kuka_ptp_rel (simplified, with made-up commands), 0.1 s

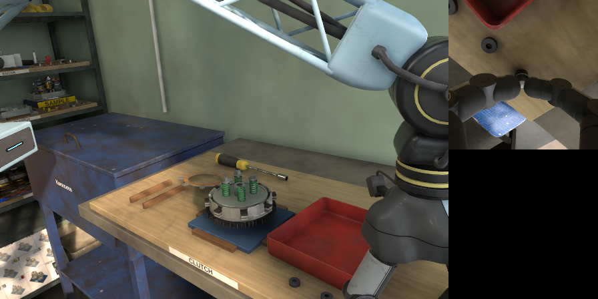R joints 20 61 4 59 -5 60 -22, 897 -270 36, 0 -1 -100, 99 12 0, 3, tips 0 -15 158, 30 100 174, 0 11 160, -30 108 170. Torso joints 498. Camera 723 -590 371, -7 94 -32, 100 5 -7

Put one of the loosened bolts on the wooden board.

GRIP(4.2)
SET_thumb({thumb_x 0.0, thumb_y -1.0, thumb_z 0.5})
SET_middle({middle_x 0.0, middle_y 1.0, middle_z 0.5})
